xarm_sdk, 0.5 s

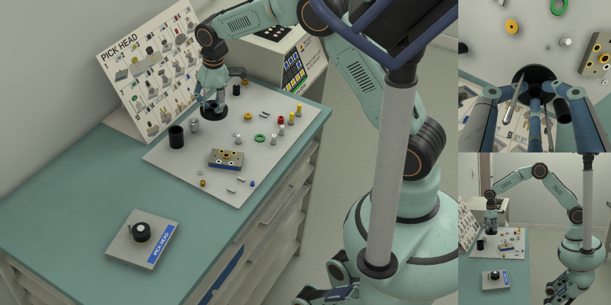R 541 78 99, 1 -1 -100, -20 98 -1, 26, tips 0 -21 146, 19 12 146, -16 11 145. Base. Camera -285 889 1041, 49 -52 -70, -72 -69 1
arm.set_servo_cartesian([541.2, 78.1, 99.4, -179.5, 0.5, -168.7])
arm.set_gripper_position(153)
arm.move_thumb(0.0, -20.6, 146.0)
arm.move_index(18.5, 11.8, 145.8)
arm.move_middle(-16.4, 10.8, 145.3)
base.move(0.0, 0.0, 0.0)

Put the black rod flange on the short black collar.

arm.set_servo_cartesian([504.9, 166.2, 101.3, -179.9, 0.0, -199.1])
arm.set_gripper_position(65)
arm.move_thumb(0.0, 5.1, 131.2)
arm.move_index(-12.0, -7.3, 123.9)
arm.move_middle(11.6, -7.2, 124.4)
base.move(0.1, -0.2, 0.0)
